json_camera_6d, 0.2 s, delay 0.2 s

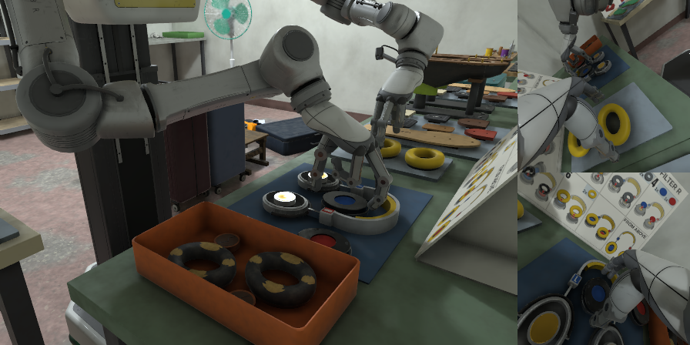R 143 29 624, 0 92 39, 79 24 -57, 86, tips 10 0 134, 26 102 135, 7 102 136, -11 44 71. L 285 -87 855, 0 92 40, 57 -33 75, 104, tips 9 9 133, 26 -111 135, 7 -111 135, -11 -44 71. Base. Camera 310, 0 -92 -39
{"right": {"position": [0.143, 0.029, 0.624], "rotation": [0.618, -0.308, 0.723, 0.786, 0.241, -0.569], "gripper": 0.086, "thumb": [0.010, 0.000, 0.134], "index": [0.026, 0.102, 0.135], "middle": [0.007, 0.102, 0.136], "ring": [-0.011, 0.044, 0.071]}, "left": {"position": [0.285, -0.087, 0.855], "rotation": [-0.820, -0.225, 0.526, 0.572, -0.327, 0.752], "gripper": 0.104, "thumb": [0.009, 0.009, 0.133], "index": [0.026, -0.111, 0.135], "middle": [0.007, -0.111, 0.135], "ring": [-0.011, -0.044, 0.071]}, "base": [0.000, 0.000, 0.000]}

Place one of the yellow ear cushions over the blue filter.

{"right": {"position": [0.142, 0.049, 0.633], "rotation": [0.618, -0.309, 0.723, 0.786, 0.239, -0.570], "gripper": 0.060, "thumb": [0.012, 0.010, 0.134], "index": [0.026, 0.094, 0.135], "middle": [0.007, 0.095, 0.136], "ring": [-0.011, 0.044, 0.071]}, "left": {"position": [0.284, -0.062, 0.867], "rotation": [-0.822, -0.221, 0.525, 0.569, -0.331, 0.752], "gripper": 0.082, "thumb": [0.012, -0.005, 0.134], "index": [0.026, -0.100, 0.136], "middle": [0.007, -0.099, 0.135], "ring": [-0.011, -0.044, 0.071]}, "base": [0.000, 0.000, 0.000]}
